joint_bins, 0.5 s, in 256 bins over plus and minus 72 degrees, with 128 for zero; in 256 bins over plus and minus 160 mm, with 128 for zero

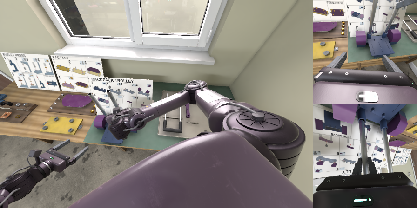R joints 57 29 -91 115 -6 -91 101, 497 -11 212, 83 -8 -55, 10 99 0, 17. L joints 30 88 -73 114 -3 11 -122, 446 255 142, 55 -61 -56, -74 -67 0, 110. Torso joints 760. Base. Head -30 54. Camera 111 -34 712, 51 -30 -81, -50 -87 0

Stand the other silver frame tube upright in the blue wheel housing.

131 127 121 125 129 130 133 0 128 128 128 128 128 128 128 255 128 128 128 128 128 128
